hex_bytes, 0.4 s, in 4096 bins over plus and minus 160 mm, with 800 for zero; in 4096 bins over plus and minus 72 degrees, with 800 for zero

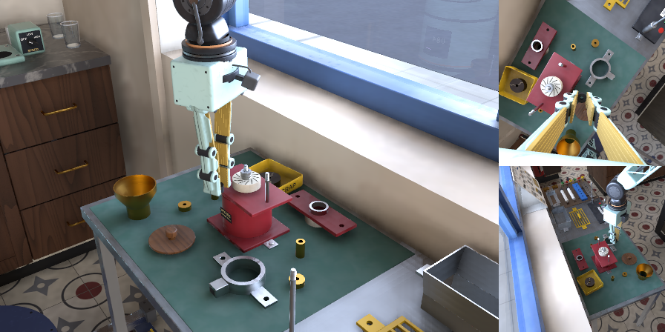R -72 513 861, 0 100 -1, -49 -1 -87, 22. Base. Camera 677, -1 49 87, 100 2 0

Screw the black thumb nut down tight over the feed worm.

87B4826768007FF72DFFF800800800
